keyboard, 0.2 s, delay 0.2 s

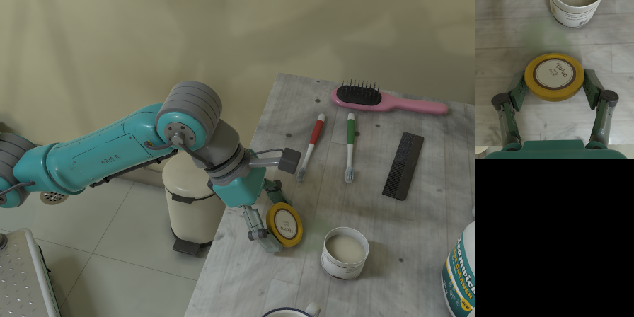R 65 596 438, 55 82 -15, -27 0 -96, 71. Camera 619, 0 72 70, 100 0 0

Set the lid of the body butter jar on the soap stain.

> a1 w1 j2 x3
